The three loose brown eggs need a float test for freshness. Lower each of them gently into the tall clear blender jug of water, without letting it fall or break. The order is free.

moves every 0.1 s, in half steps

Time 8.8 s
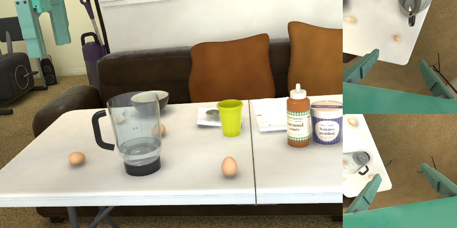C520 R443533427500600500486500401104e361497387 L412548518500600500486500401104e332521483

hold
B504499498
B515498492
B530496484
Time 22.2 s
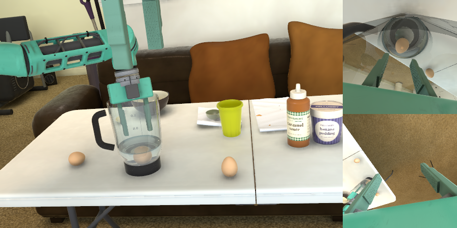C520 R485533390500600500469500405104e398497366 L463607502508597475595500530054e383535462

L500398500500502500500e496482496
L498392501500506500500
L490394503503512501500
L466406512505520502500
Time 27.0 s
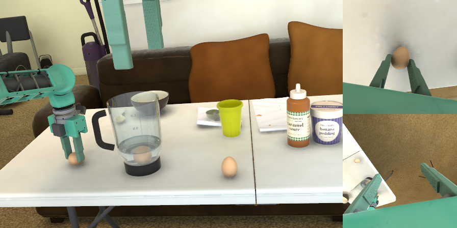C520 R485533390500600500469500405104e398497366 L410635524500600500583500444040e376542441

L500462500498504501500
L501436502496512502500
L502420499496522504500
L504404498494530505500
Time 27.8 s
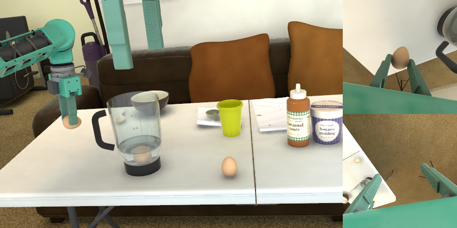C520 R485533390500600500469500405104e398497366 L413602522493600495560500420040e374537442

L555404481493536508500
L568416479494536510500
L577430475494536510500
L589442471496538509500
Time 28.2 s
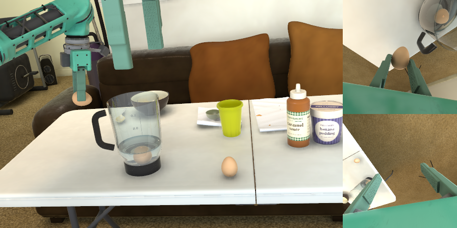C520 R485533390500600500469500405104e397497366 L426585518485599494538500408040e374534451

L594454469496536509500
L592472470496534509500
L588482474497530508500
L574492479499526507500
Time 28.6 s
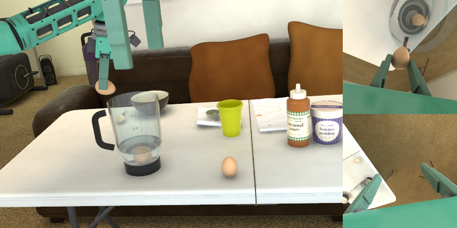C520 R485533390500600500469500405104e397497366 L444578512477597497515500401040e381530461

L560498481500520504500
L540502487499514503500
Re500502500 L525502492498508501500e515490508
L512502496
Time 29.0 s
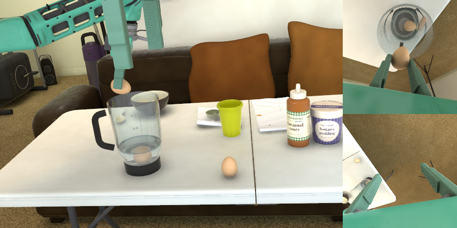C520 R485533390500600500469500405104e398497366 L453578509474597499504500400040e387528465

hold
hold
hold
hold
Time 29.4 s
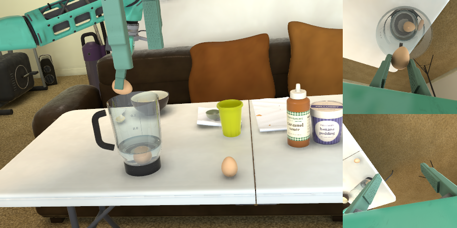C520 R485533390500600500469500405104e398497366 L454578509474597499504500400040e387527465

L500520500
L500544500e497514499
L500570500e497520499
L502580499
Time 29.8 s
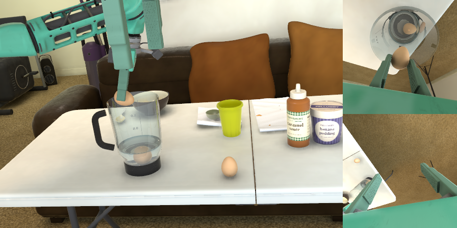C520 R485533390500600500469500405104e398497366 L454589509474597498504499400040e387530465

L502584499
L502578499502502499500
L500572500
L500564500
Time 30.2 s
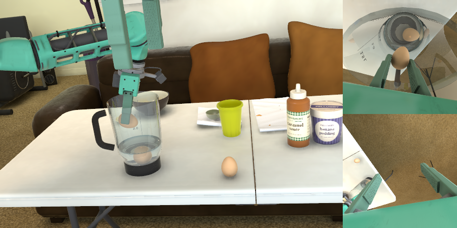C520 R485533390500600500469500405104e398497366 L454604509474597499503500400040e387535465

L501558502
L501554502
L500546500
L499540498
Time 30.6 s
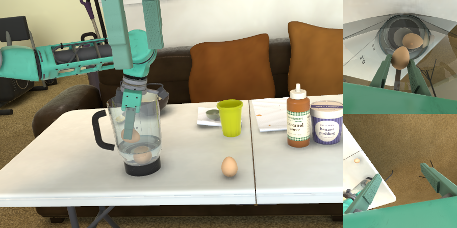C520 R485533390500600500469500405104e398497366 L454615509474597499503500400040e388538466

L500532500
L500528500
L500520500
L500512500
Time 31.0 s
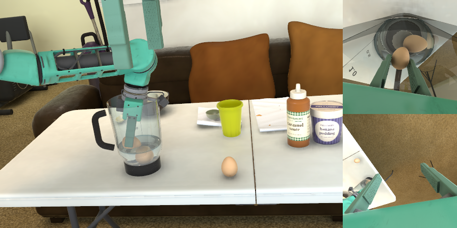C520 R485533390500600500469500405104e398497366 L454620509474597499503500400040e389540466

L502506499
hold
hold
hold
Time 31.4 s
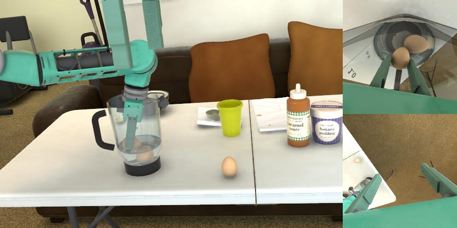C520 R485533390500600500469500405104e398497366 L454620509474597499503500400040e389540466

L499502498500500500514
hold
hold
hold
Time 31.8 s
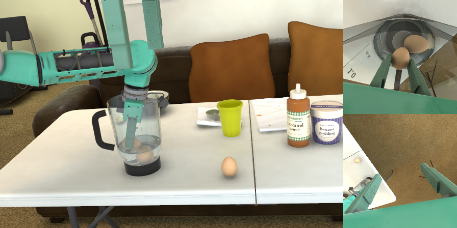C520 R485533390500600500469500405104e398497366 L454620509474597500503500400040e389540466

hold
hold
hold
hold
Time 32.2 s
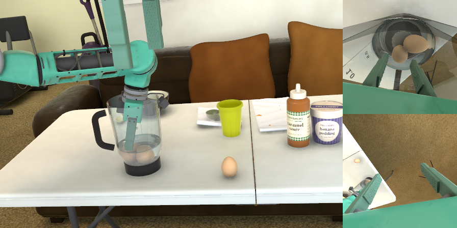C520 R485533390500600500469500405104e398497366 L454620509474597499503500400054e389540466

hold
hold
L500478500
L500454500
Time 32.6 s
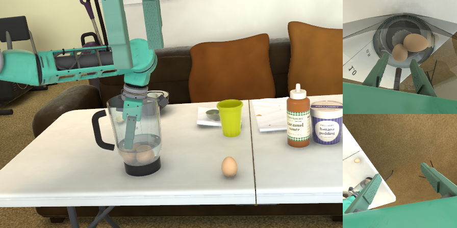C520 R485533390500600500469500405104e398497366 L454618509474597499503500400054e388539466

L503432501
L501422502
L501404502
L500392500
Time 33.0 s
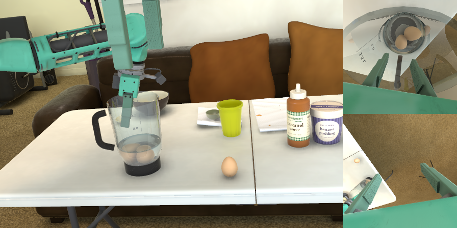C520 R485533390500600500469500405104e398497366 L454603509475597500503500400054e387535465

L504388500499508498500
L513394498499518498500
L536410491498528496500
L561432483499534494500
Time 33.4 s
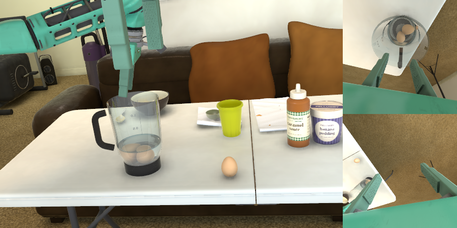C520 R485533390500600500469500405104e398497366 L459581508477597503489500401054e388529465

L584464476498538492500
L595492471496540493500
L601508470496540493500
L601516470498540492500
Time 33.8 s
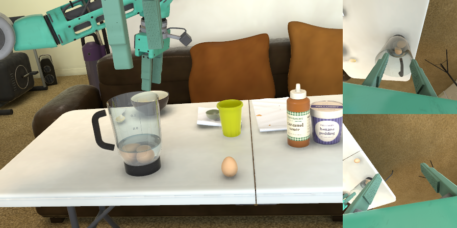C520 R485533390500600500469500405104e398497366 L478579502484598506462500408054e398529469

L598524471497538490500
L597532470496538491500
L593540471494538492500
L591546472494540492500
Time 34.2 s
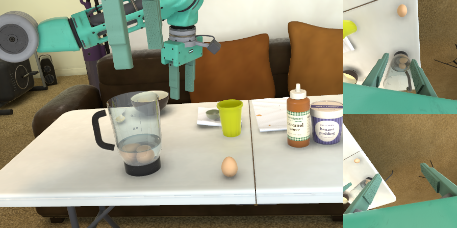C520 R485533390500600500469500405104e398497366 L497585496490599506439499421054e410531470

L585556473494540492500
L581564473496540491500
L573574477494538492500
L564580479494538492500
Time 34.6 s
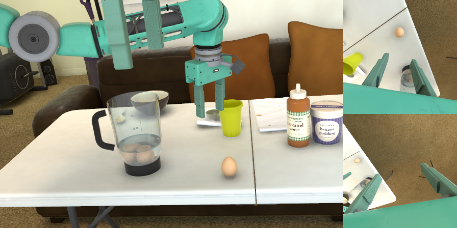C520 R485533390500600500469500405104e398497366 L513598491496600504419499441054e421532471

L550582484495536494500
L537584488495536494500
L523576493496528496500
L513562498496518497500
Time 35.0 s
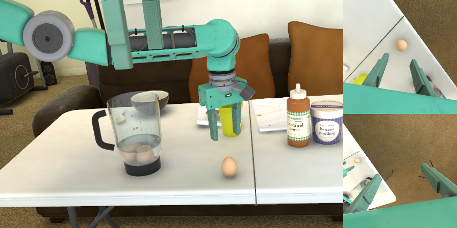C520 R485533390500600500469500405104e398497366 L520614488499600501408499460054e429533472

L506546499496510497500
L503530501499504498500
L500514500
L500506500
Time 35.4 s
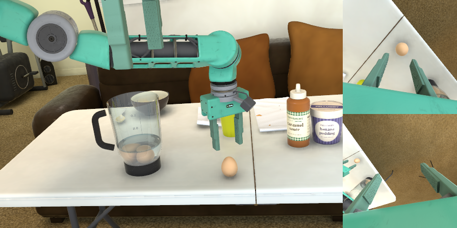C520 R485533390500600500469500405104e398497366 L521619488500600500407500463054e430533472

Le493510499
hold
hold
hold
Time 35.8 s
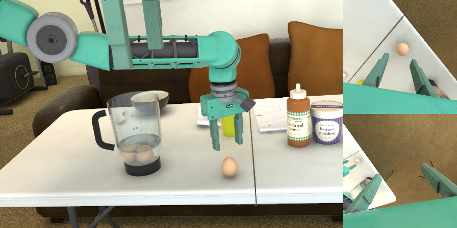C520 R485533390500600500469500405104e398497366 L521619488500600500407500463054e430534472

L498518492
L497536486
L496550487
L501550493
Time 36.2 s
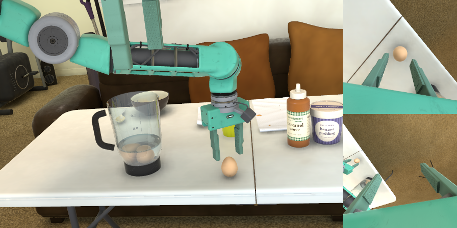C520 R485533390500600500469500405104e398497366 L520626486499600500407499463054e431534472

L501546497
L501536497
L500524500
L498518501
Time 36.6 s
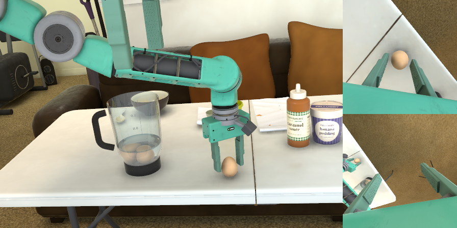C520 R485533390500600500469500405104e398497366 L520633486500600500407500463054e434534472

L500508500
L500504500
hold
hold
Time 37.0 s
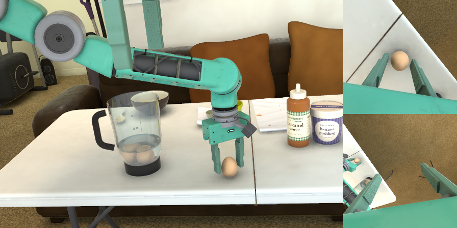C520 R485533390500600500469500405104e398497366 L520634486500600500407500463054e434534472

hold
L502500499500500500484
hold
L501498497
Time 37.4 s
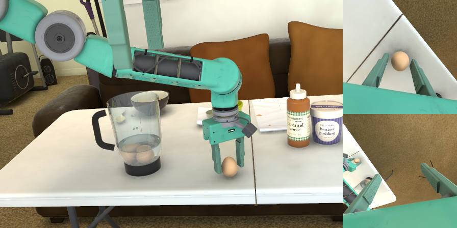C520 R485533390500600500469500405104e398497366 L520634486500600500407500463054e435533472

hold
hold
hold
hold
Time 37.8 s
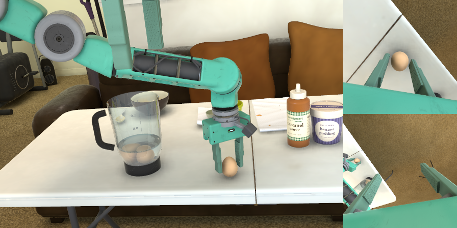C520 R485533390500600500469500405104e398497366 L520634486500600500407500463046e434534472

hold
hold
hold
hold
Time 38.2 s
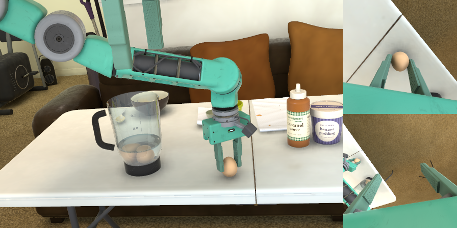C520 R485533390500600500469500405104e398497366 L520634486500600500407500463040e435534472

hold
hold
hold
L499480503
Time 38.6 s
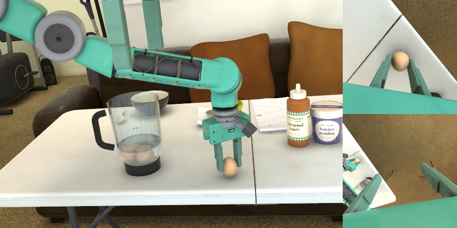C520 R485533390500600500469500405104e398497366 L520634486500600500407500463040e435534472

L497458504500504500500
L494432505503512501500
L486416507507522501500
L479398513508528503500
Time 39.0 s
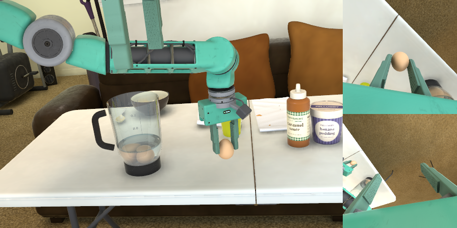C520 R485533390500600500469500405104e398497366 L518619487500600503404501473040e428535471

L467392519509530504500
L457392526511532504500
L445398529510534502500e441512494
L433406536510534502500e436514496
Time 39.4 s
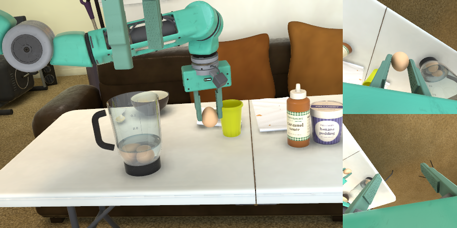C520 R485533390500600500469500405104e398497366 L509598492500600510400501495040e418537470

L427412541510532502500e433514495
L418422546510532502500
L412436548510534502500
L407448551509534500500
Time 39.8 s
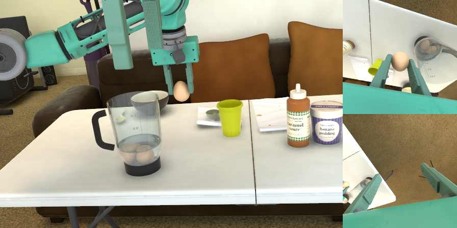C520 R485533390500600500469500405104e398497366 L493583501504599516402501518040e403539468

L403460553511532499500
L401472552511532499500
L406486549508530498500
L420494542506524499500
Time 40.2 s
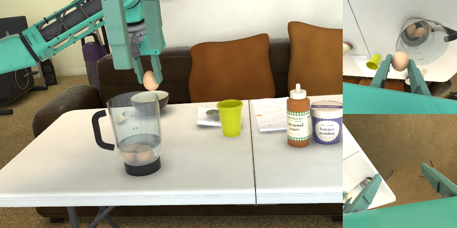C520 R485533390500600500469500405104e398497366 L474578511510597521408501539040e385541464

L435500535506520499500
L456502524504514500500
L471502514502508499500
L487500506502504499500
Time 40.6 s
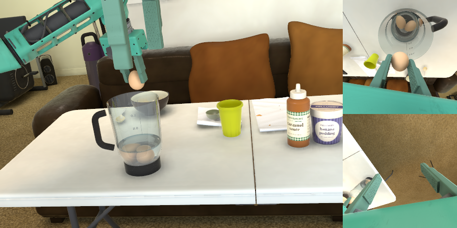C520 R485533390500600500469500405104e398497366 L465578516512597522412501547040e377542460

L495502503
hold
hold
hold
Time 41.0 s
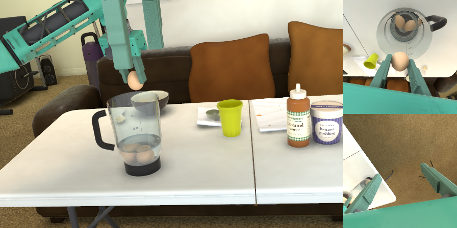C520 R485533390500600500469500405104e398497366 L465578516512597523412500547040e376542459

L500522500
L500546500
L499570498
L500580500
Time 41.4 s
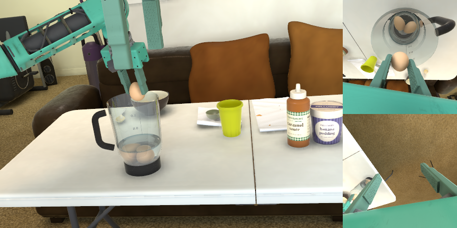C520 R485533390500600500469500405104e398497366 L465588516512597523412500547040e375543459

L500586500
L500582500
L500572500
L500566500
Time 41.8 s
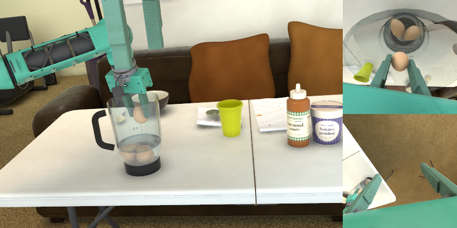C520 R485533390500600500469500405104e398497366 L465604516512597523412500547040e374545458

L500558500
L500552500
L500546500
L499542498
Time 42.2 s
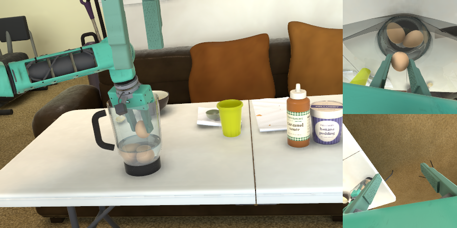C520 R485533390500600500469500405104e398497366 L465615516512597523412500547040e374546458

L500534500
L500526500
L500518500
L500514500
